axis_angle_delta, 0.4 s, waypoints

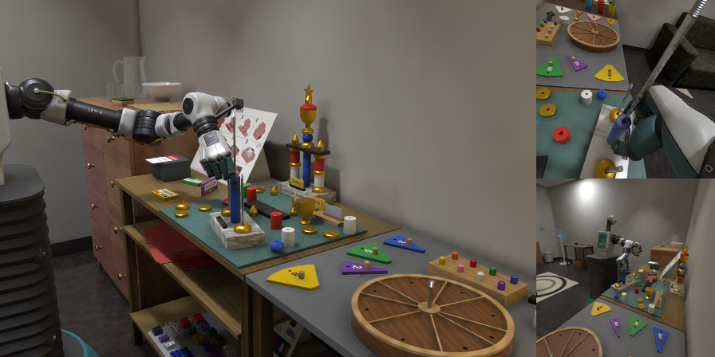R -432 -579 877, -12 -32 -94, -93 36 -1, 30, tips 15 16 124, 15 78 125, 6 44 74, -10 40 66, -21 39 60. Base. Camera -1496 -52 1210, 83 -49 -27, -51 -86 0

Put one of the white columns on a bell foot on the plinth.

position: 0.7 1.5 2.2; rotation: -0.67 0.24 0.70 1.1; gripper: 3.2; thumb: 0.0 -0.2 0.0; index: 0.0 0.2 0.0; middle: 0.0 0.0 0.0; ring: 0.0 0.0 0.0; little: 0.0 0.0 0.0
base: 0.0 0.0 0.0
